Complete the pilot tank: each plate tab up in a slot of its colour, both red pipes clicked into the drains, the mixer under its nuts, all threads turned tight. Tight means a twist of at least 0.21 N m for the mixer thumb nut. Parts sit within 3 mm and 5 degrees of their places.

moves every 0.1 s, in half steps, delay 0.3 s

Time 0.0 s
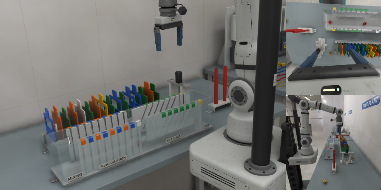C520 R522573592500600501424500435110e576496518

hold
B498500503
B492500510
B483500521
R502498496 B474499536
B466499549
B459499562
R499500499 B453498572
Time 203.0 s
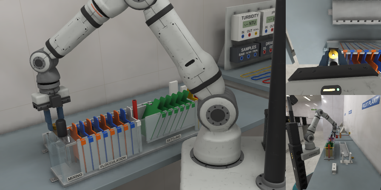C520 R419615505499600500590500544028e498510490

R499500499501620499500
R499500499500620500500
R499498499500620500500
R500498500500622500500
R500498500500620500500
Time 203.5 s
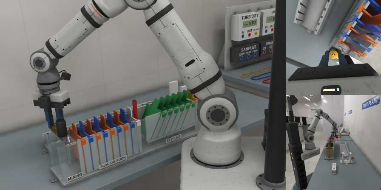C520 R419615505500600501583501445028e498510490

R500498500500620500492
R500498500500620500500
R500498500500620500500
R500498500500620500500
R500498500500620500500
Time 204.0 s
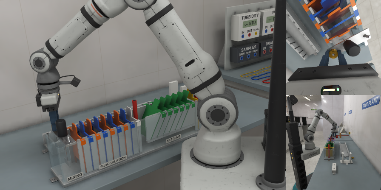C520 R419615505500600500494500400027e498510490

R500498500500620500500
R500498500500620500500
R500498500500620500500
R500498500500620500500
R500498500500622500500
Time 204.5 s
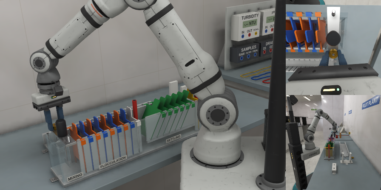C520 R419615505499600500411500455027e498509490

R500498500500622500500
R500498500500620500500
R499498499500620500500
R499498499500620500500
R499498499500612500500
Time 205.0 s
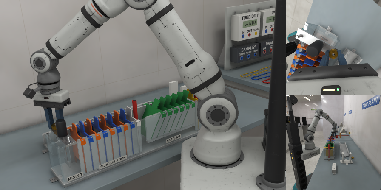C520 R419615505499600500417499555027e498509490

R499498499500574500500
hold
hold
hold
R500498500500500500510
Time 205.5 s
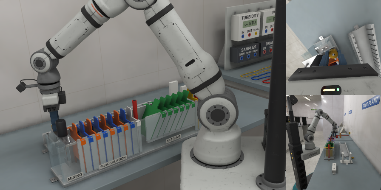C520 R419615505499600500486499599027e498509490

hold
hold
hold
R500500500
hold
R500500500500474500500
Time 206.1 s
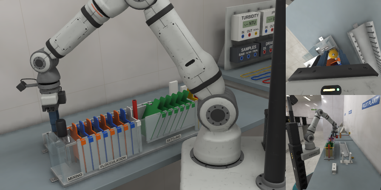C520 R419615505499600501486499599037e498509490

R500500500500430500500
R500500500500396500500
R500500500500382500500
R500498500500380500500
R501498499500380500500
R500500500500380500500
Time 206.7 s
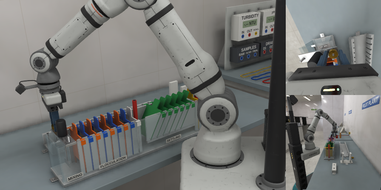C520 R419615505499600500440499580037e498509490

R500500500500380500500
R500500500500380500500
R500498500500380500500
R503500500500380500500
R500500500500380500500
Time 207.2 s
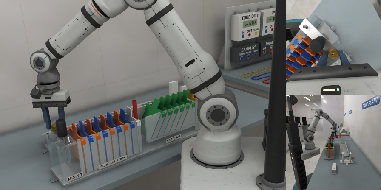C520 R418615505499600500401499488037e498509490

R500500500501380499500
R500498500501380499500
R500500500500380500500
R500500500500380500500
R501500501500380500500
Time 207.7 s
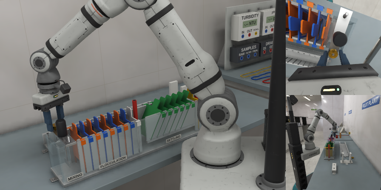C520 R418615505499600501461500408037e498510490

R501500499500380500500
R500500500500380500500
R500498500500380500500
R500498500500380500500
R500500500500380500500
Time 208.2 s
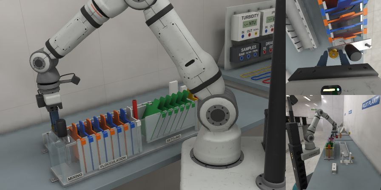C520 R419615505499600500560501420037e498509490

R500500500500380500500
R500500500500380500500
R500498500500380500500
R501500501500380500500
R500500500500400500492
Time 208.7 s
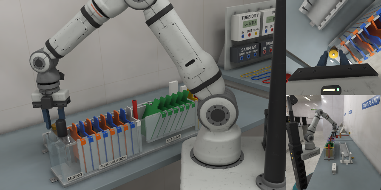C520 R418615505499600500599500511037e498510490

R501500499500438500500
hold
R500500500500502500492
R500500500500536500500
R500500500500578500500
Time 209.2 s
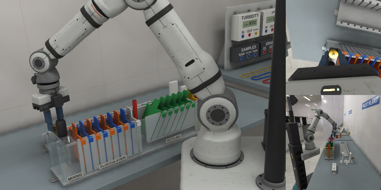C520 R419615504500600501562500579029e498509490

R500500500500608500500
R500500500500618500492
R500500500500620500500
R500500500500620500500
R500500500500620500500
